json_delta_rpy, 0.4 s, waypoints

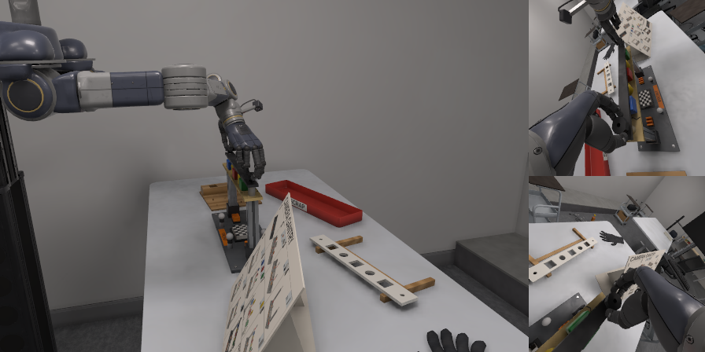R 551 -87 1025, 0 -1 -100, 37 -93 0, 30, tips 16 23 125, 24 68 126, 6 69 126, -10 40 66, -22 40 59. L 547 263 1026, 1 0 -100, -36 93 0, 30, tips 15 -23 125, 24 -67 126, 7 -69 125, -10 -40 66, -21 -39 60. Base. Camera 334 -1144 1340, 22 93 -29, 97 -24 -2

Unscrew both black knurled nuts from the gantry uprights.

{"right": {"position": {"x": 0.5, "y": 0.5, "z": 0.2}, "rotation": {"roll": -0.1, "pitch": 0.2, "yaw": 16.5}, "grip": 0.14, "thumb": {"thumb_x": 0.1, "thumb_y": 10.9, "thumb_z": -3.0}, "index": {"index_x": -0.9, "index_y": -5.0, "index_z": -1.3}, "middle": {"middle_x": 0.0, "middle_y": -7.7, "middle_z": -2.4}, "ring": {"ring_x": 0.0, "ring_y": 0.0, "ring_z": -3.0}, "little": {"little_x": 1.0, "little_y": 0.0, "little_z": -2.0}}, "left": {"position": {"x": -0.1, "y": 0.3, "z": -0.3}, "rotation": {"roll": -0.1, "pitch": 0.2, "yaw": 16.6}, "grip": 0.13, "thumb": {"thumb_x": 0.6, "thumb_y": -13.0, "thumb_z": -2.8}, "index": {"index_x": -1.0, "index_y": 7.5, "index_z": -2.0}, "middle": {"middle_x": -0.9, "middle_y": 5.4, "middle_z": -2.1}, "ring": {"ring_x": 0.0, "ring_y": 0.0, "ring_z": -3.0}, "little": {"little_x": 1.0, "little_y": 0.0, "little_z": -3.0}}, "base": {"forward": 0.1, "left": 0.0, "turn_left": 0.0}}
